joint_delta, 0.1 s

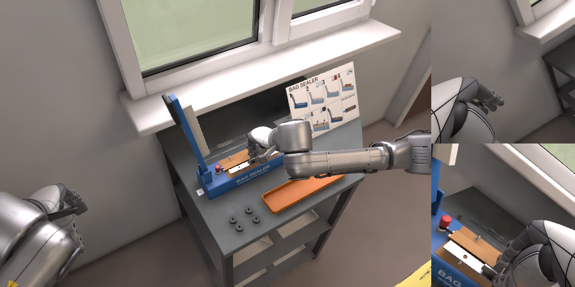R joints 30 36 -55 115 6 -84 71, 593 -138 816, 7 -1 -100, 100 -5 7, 0, tips 18 44 134, 24 58 135, 7 58 134, -11 43 66. L joints 23 81 -33 130 51 -60 58, 562 367 971, -1 -9 -100, -100 6 0, 104, tips 9 10 133, 25 -112 135, 6 -113 135, -11 -113 131. Torso joints 731. Base. Camera 152 238 1506, 60 -32 -73, -52 -85 -5

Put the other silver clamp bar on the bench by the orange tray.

R504501504508507491498500t503526488i498486494m499489494r500500497 Lm500500500 B500500500
